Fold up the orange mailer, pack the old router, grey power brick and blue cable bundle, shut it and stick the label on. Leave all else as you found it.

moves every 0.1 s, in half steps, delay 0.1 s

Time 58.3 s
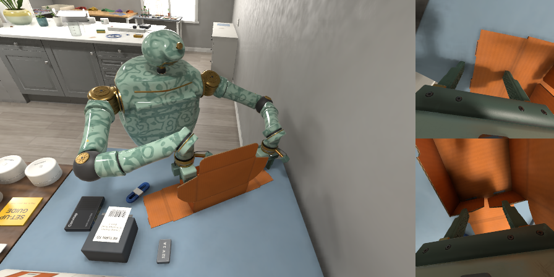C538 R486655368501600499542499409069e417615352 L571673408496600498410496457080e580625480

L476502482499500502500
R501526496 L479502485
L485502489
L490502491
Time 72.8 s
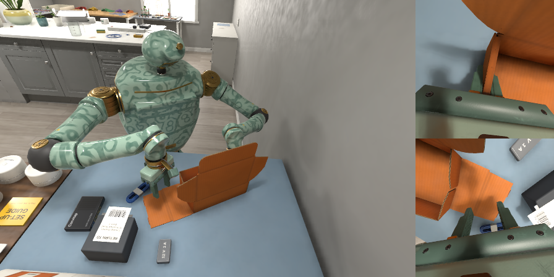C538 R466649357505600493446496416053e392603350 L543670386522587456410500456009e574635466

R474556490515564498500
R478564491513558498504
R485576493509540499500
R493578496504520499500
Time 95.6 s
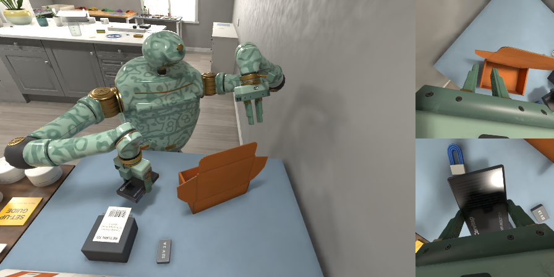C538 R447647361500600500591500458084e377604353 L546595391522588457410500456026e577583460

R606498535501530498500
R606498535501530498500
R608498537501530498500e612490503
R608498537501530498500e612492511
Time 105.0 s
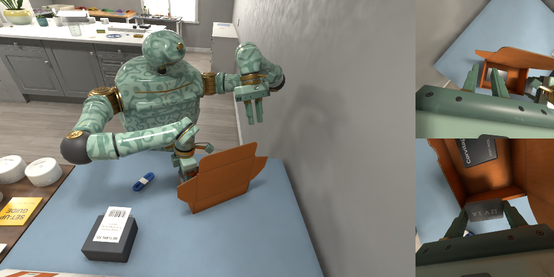C538 R488647372499600500540500408070e416595351 L546595391522588457410500456026e577583460

R548534515501494498500
R525564501
R510586495
R502586494
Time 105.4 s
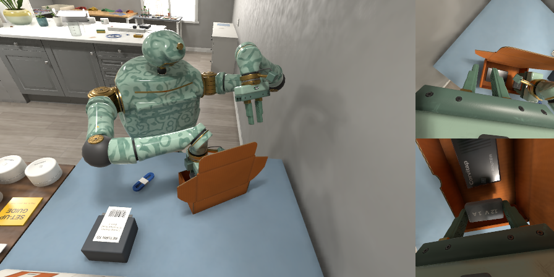C538 R497656374500600500543501410070e427600354 L546595391522588457410500456026e577583460

R501570496
R501550498e499544504
R500532500
R498514499
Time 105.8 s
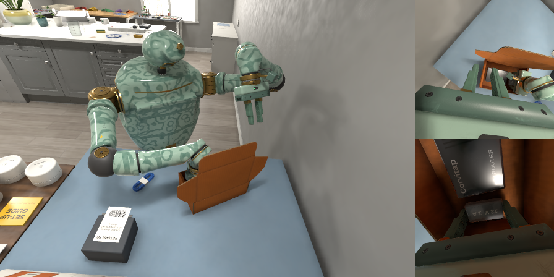C538 R497670374500600501543501410070e427612355 L546595391521588457410500456026e577583460

R498504499498500499511
hold
hold
R499498502
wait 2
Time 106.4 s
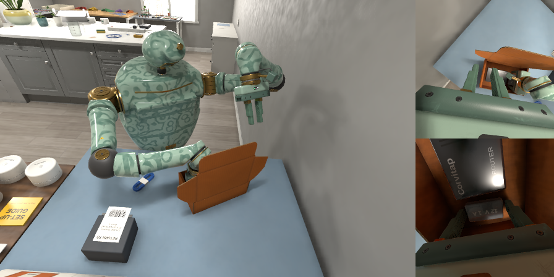C538 R497671374500600500543500410081e427613355 L546595391521588457410500456026e577583460

hold
R499478502 L490522497503514499500
R499454504 L481548492506530500503
R498430506 L474572488509546499500
R496418507 L469586486511554499500e499594475
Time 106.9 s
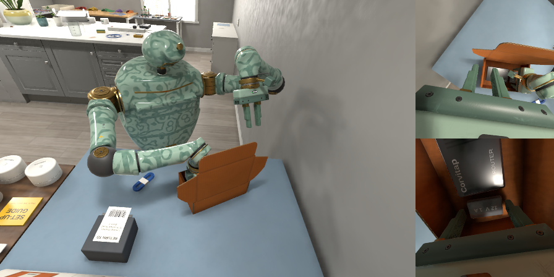C538 R497667374500600500543500410081e427610354 L544600391517588457406501465029e578588459

R496410507 L464594487513558500500e495606475
R492412504502500501496 L464596487513558500500e486602477
R476426489 L466594489511558497500e481596480
R456442474500500500496 L466590489511558497503e476590482
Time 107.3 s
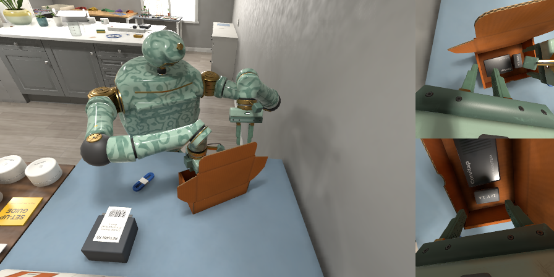C538 R496649375501600500544500410077e426597354 L538619387501592461400503505029e577609454

R442450463 L469580491511550499500e473576485
R440450463500500500496 L477560493509538499500e476556489
R442450463 L488532498504522499500
R446452465499500502497
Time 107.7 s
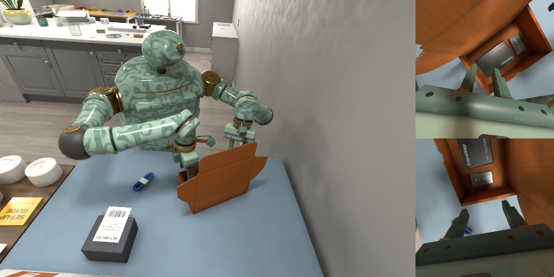C538 R486638368501600500544500410069e415590352 L532636385489595470409502540032e572625451

R451458468
R463468478
R479482487
L500500500
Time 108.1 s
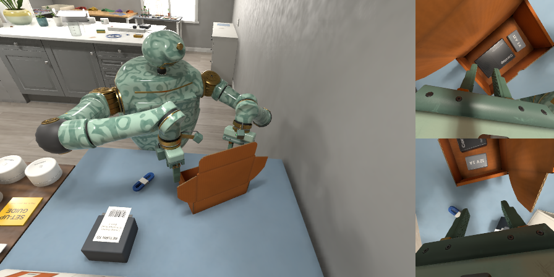C538 R476629362501600500544499410066e405585351 L531637385488595471410502544032e571626451

hold
R499498502
hold
hold
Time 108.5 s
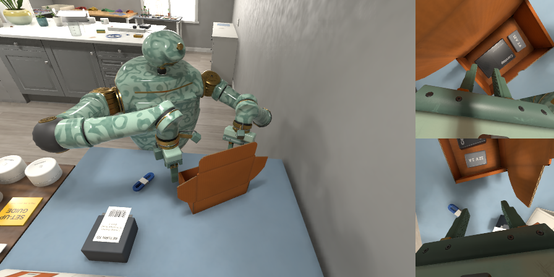C538 R475628361500600500544500410066e404584351 L531637385488595471410502544032e571626451

L499498502
L497496501
hold
hold
hold
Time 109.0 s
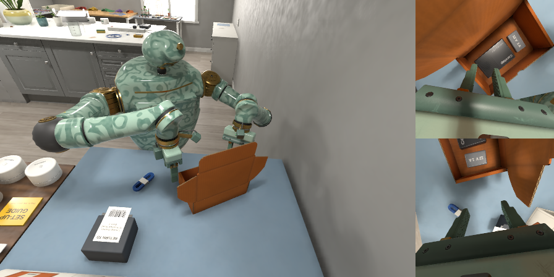C538 R475628361500600500544500410066e404584351 L531637385488595471410502544032e571626451

Re501508498
Re508530494
Re509544492
Re513550493
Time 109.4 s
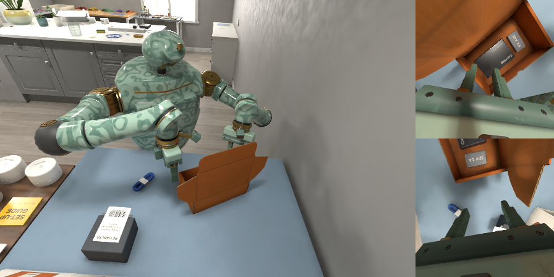C538 R475628361500600500544500410066e404587351 L531637385488595471410502544032e571626451

Re518554495
Re518552497 L499500502
hold
hold
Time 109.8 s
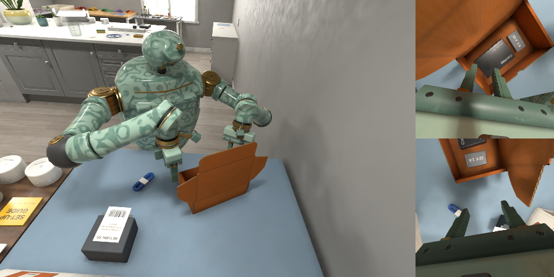C538 R475628361500600500544500410066e407598350 L531637385488595471410502544032e571626451

L499498502
hold
R500500500
hold
R499490502e495480503 L499490502e512472510
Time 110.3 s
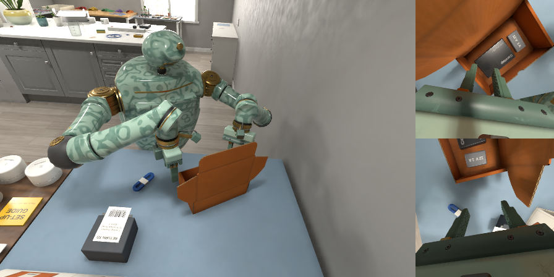C538 R475628361500600500544500410066e408598350 L531637385488595471410502544032e571626451

R499476504e487448509 L499476504e519436520
R497462503e483424514 L499462504498500499500e515414528
R497452503e483416520 L497450503e509410526
R497444501e487414521 L499442502e504408522
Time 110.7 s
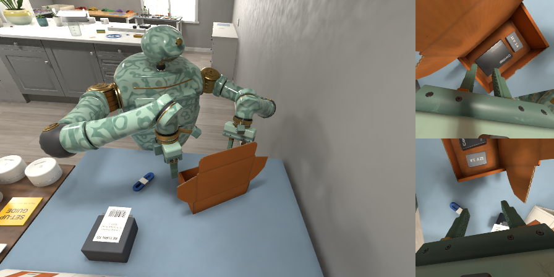C538 R475623362500600500544500410066e406589351 L531631386488595470410503543032e574615454

R499446502e490424520 L499446502e500418519
R499450502e492434519 L499452502e497430516
R499456502e495444517 L499456502e494440513
R500458500e495446515 L500458500e494442513
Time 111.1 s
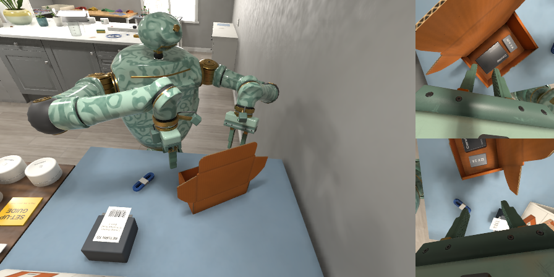C538 R475612362500600500544500410066e404573356 L531620386488595470410503544032e574597458

R500458500e495446515 L500458500e495442511
R499460502e496452513 L499460502e495448509
R499464502e496458511 L499462502e493454508
R500464500e498456512 L500464500e493452508
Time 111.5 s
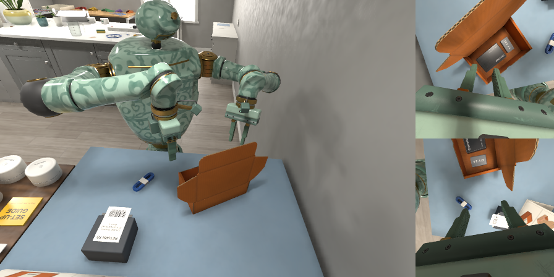C538 R475603362500600500544500410066e403562359 L531612386488595470410503544032e573585460

R500462500e498454512 L500464500e493450508
R500462500e498454512 L500462500e493450508
R498460499e498452512 L500460500e493448508
R498462499e498452512 L500462500e493448508
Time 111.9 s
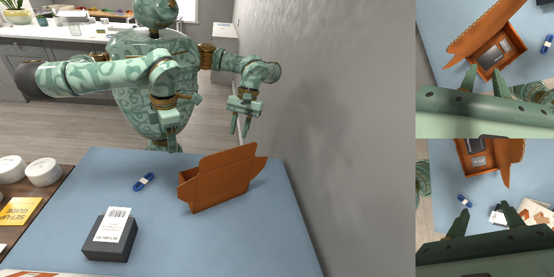C538 R475596362500600500544500410066e403552361 L531604385488595470410502544032e571575462

R500470500e499458510 L499470502e493454508
R500484500e500472506 L500482500e494466505
Re501488503 L500496500502500501500e497484501
Le500496500
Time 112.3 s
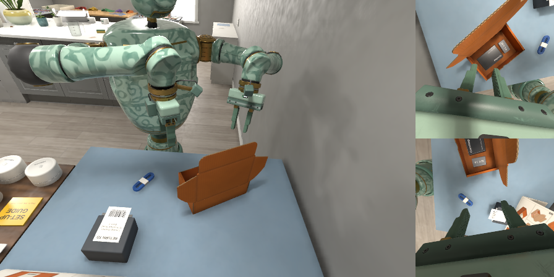C538 R475591362500600500544500410066e403544364 L531599386488595470410502544032e570566464

hold
R499496502500500500500
R499496502
B499502500
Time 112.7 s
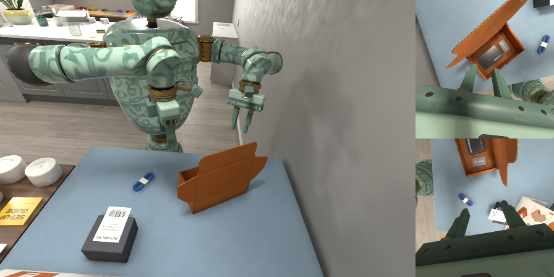C538 R475591361500600500544500410066e403544364 L531599385488595471410502544032e570565464

B495509500
B489519499
B484528499
B480534499
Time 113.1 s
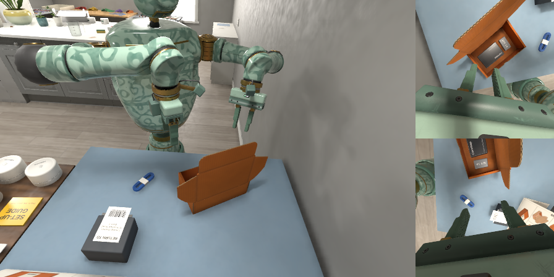C538 R477591366500600500543500410066e405543367 L534600390488595471410502544032e572565467

B479536499
B481533499
B485527499
L497500497 B489518500
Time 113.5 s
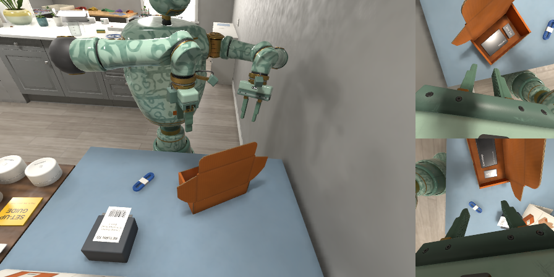C538 R486591381500600500543500410066e413543381 L542599404488595471410502544032e580565481

B495508500
hold
hold
hold
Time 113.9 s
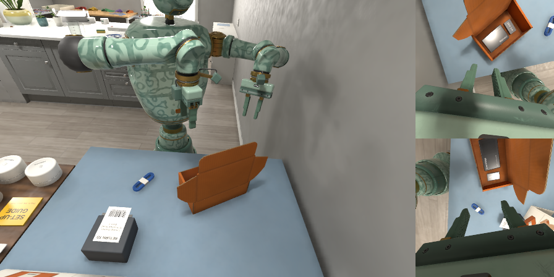C538 R488591383500600500543500410066e416543386 L544599407488595471410502544032e583565486

hold
hold
hold
hold
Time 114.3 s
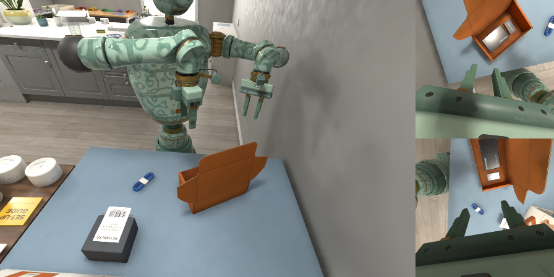C538 R488591384500600500543500410066e416543386 L544599407488595471410502544032e583565485

R483518501500494500500
R463540503500488500500
R445562502500482500500
R435574501500480500500
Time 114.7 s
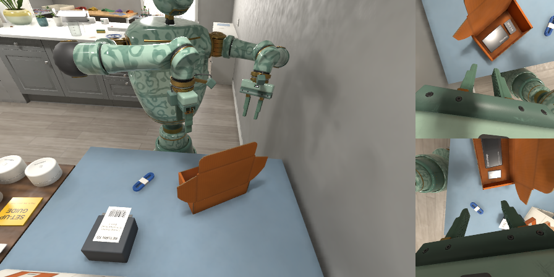C538 R483596384500600500548500412066e412546385 L544599407488595471410502544032e583565485

R430580502500478500500
R430580503500478500500
R430580503502476501500
R430580503502476501500
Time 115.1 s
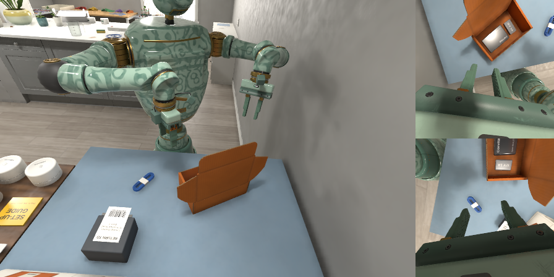C538 R469613384501600500562499421066e398558384 L544599407488595471410502544032e583565485

R430578503500478500500
R428578503499478502500
R430580502499478502500
R432580502500478500500
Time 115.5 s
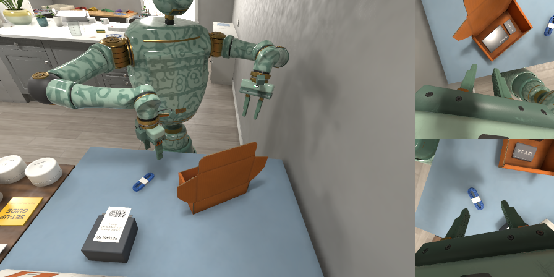C538 R454630384500600500574500433066e383570387 L544599407488595471410502544032e583565485

R437584501500480500500
R445588502500482500500
R461594503500488500500
R476598503500492500500
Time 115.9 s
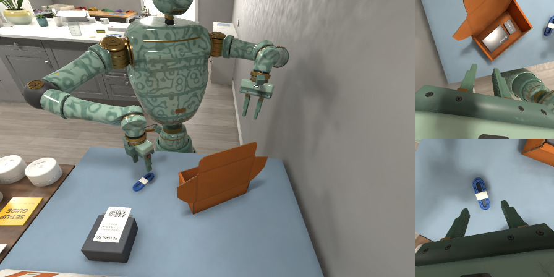C538 R442649384500600500583500444066e372578393 L544599407488595471410502544032e583565485

R489588501
R497568501
R502536501
hold
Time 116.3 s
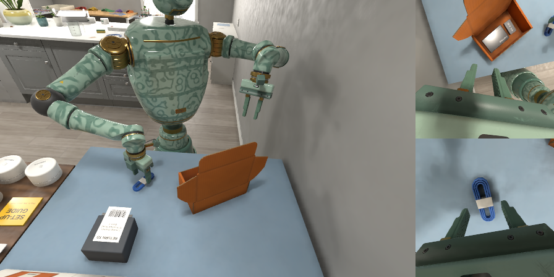C538 R440666384500600501584500446066e372586395 L544599407488595471410502544032e583565485

R500498500
hold
R499502502
R501512503
R501522503
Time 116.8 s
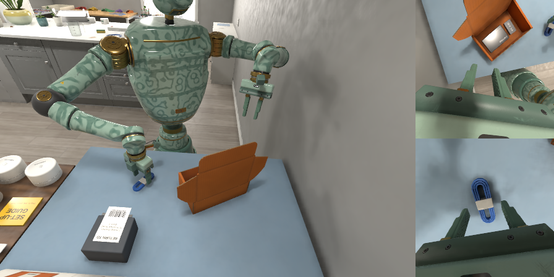C538 R440666384500600500584500446066e372587395 L544599407488595471410502544032e583565485

R501528503
R501526503
R503516503
hold
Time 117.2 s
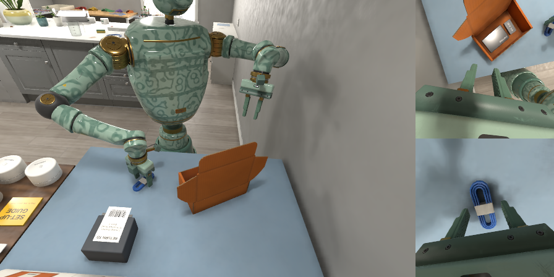C538 R440671385500600500584500446066e374590396 L544599407488595471410502544032e583565485

R500500500
R498498499500500500460
R498498499500500500460
R500498500500500500460
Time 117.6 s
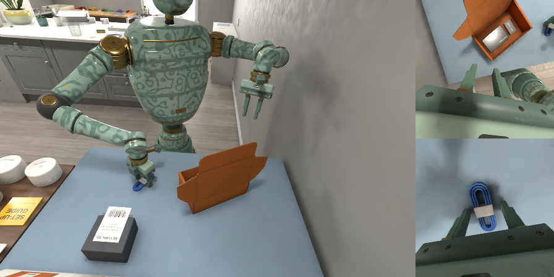C538 R441672384500600500584500446048e374590396 L544599407488595471410502544032e583565485

R500500500500500500490
R499500502500500500490
R499500502500500500490
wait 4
R500474500
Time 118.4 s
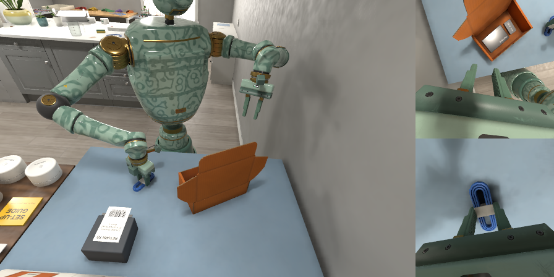C538 R440672384500600500584500445035e374590396 L544599407488595471410502544032e583565485

R500444500
R500416500
R504404501
R523408501500504500500
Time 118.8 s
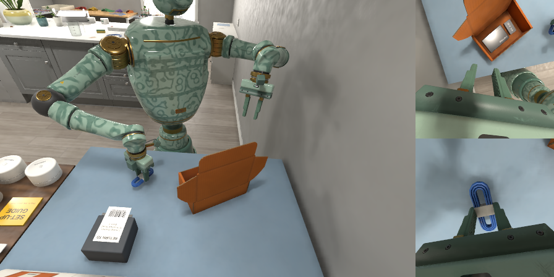C538 R440662384500600500584500446035e372586395 L544599407488595471410502544032e583565485

R546426502500508500500
R575456500500514500500
R596484500502520501500
R606498501500522500500
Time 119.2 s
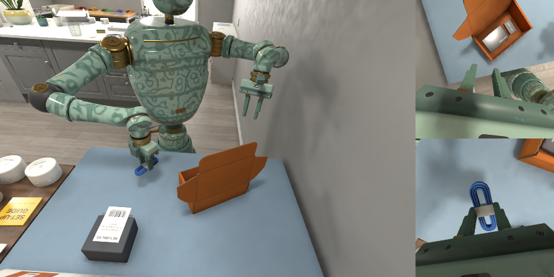C538 R449647385501600500581499441035e378581391 L544599407488595471410502544032e583565485

R608500502498522499500
R604498503498522499500
R606498503500522500500
R606498501500522500500
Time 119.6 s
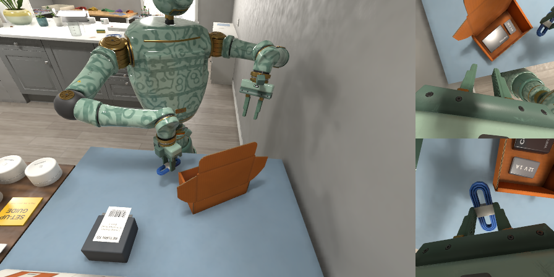C538 R471647385500600500570500429035e400582386 L544599407488595471410502544032e583565485

R606500501499522497500
R606500501499522497500
R604500503499522497500
R602500502498520499500
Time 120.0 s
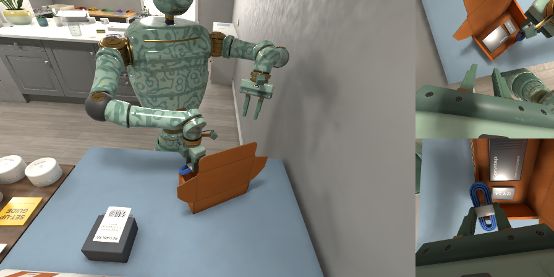C538 R494647385499600501558501418035e422583387 L544599407488595471410502544032e583565485

R596500500498520499500
R580508499499516497500
R557522497499512497500
R531548493
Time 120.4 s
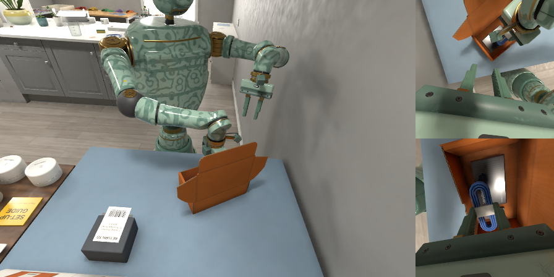C538 R514647386499600501546501411035e443583394 L544599407488595471410502544032e583565485

R513568491
R502570492
R500560494
R499544497
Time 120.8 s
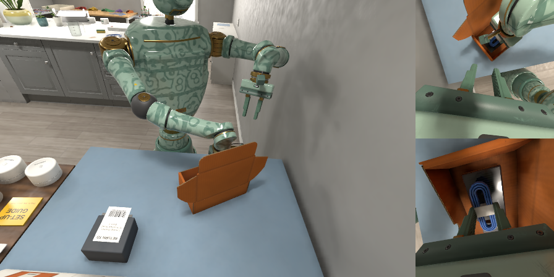C538 R518659384500600501543501410035e449589401 L544599407488595471410502544032e583565485

R496530499498500499500
R498514499
R498504499500500500512
hold
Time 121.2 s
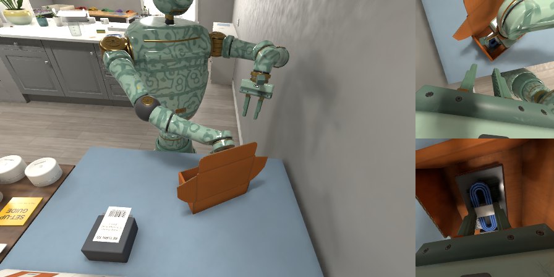C538 R518666384500600500543500410035e451592403 L544599407488595471410502544032e583565485

hold
hold
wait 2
R499482502 L501510484501514498500
R499462504 L503520463502528494500
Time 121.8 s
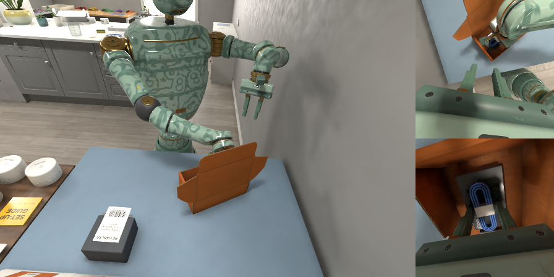C538 R518666384500600500543500410047e451592403 L544599407488595471410502544032e583565485

R499444504e484466476 L505530443503542490500
R496436505 L508536433502552488500
R496430507500500500500 L509542431502556488500
R492430504501500498500 L513540439501556490500
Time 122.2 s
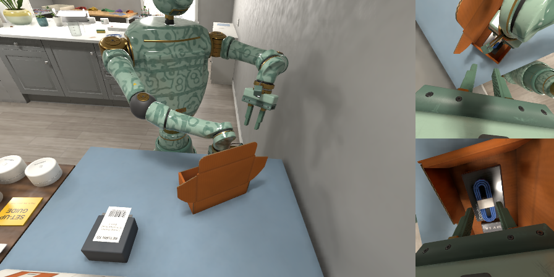C538 R518656385500600500543500410047e448587399 L545605397486596476426505567032e577569476

R473432487501500490500 L517532465501548490500
R451436470501500484500 L522524490499536491500
R437440462502500480500 L514512502497520495500
R437440460503500478497
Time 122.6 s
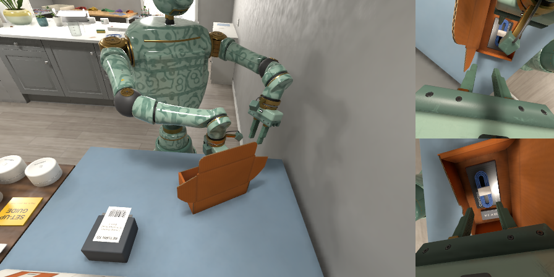C538 R512642382507600500543497410047e437581391 L549613389485597483454508588032e570574468

R436440455502500480497
R439442452500498485496
R441442448500498492500
R441442446501500496495
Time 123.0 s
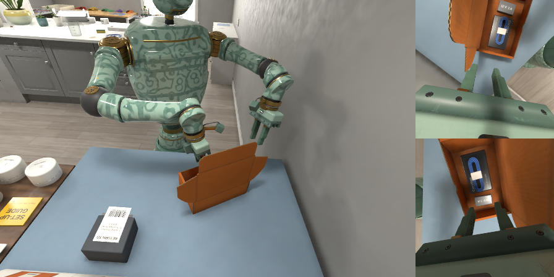C538 R499630373521598500543491410040e417577385 L549613389485597482457509590032e571574468

R442442444
R444444445500500500497
R452454454500500500500
R463462464
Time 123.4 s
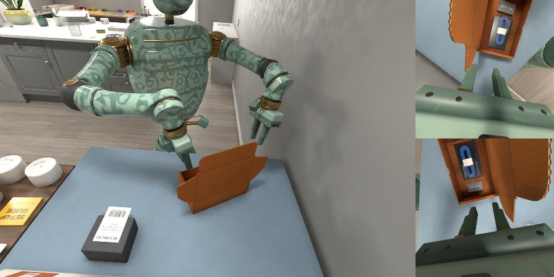C538 R487618361523597501543491410032e406571383 L550613389485597482456510589032e571574468

R479478481
hold
hold
R500500500
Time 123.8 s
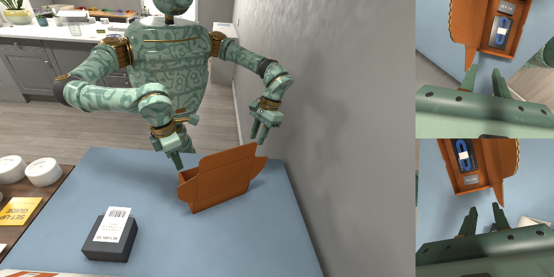C538 R482613356523597501543491410032e403569383 L550613389485597482456510589032e571574468

hold
hold
Le493520496
Le482542490
